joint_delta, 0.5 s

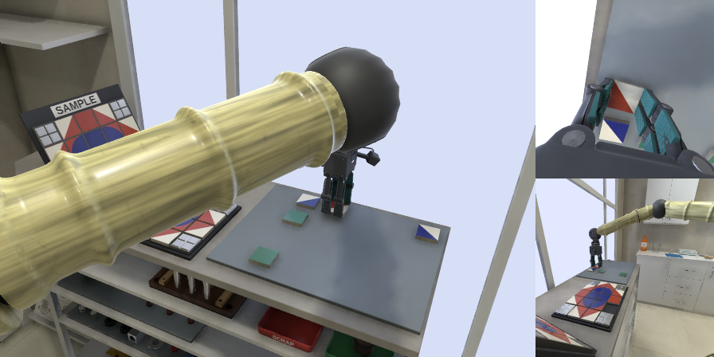R joints 107 51 42 64 -63 -65 -69, 854 -622 34, 0 0 -100, -95 31 0, 48. Torso joints 675. Camera -93 -598 630, 86 13 -50, 15 -99 1

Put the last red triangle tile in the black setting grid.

R536507492551486494593495
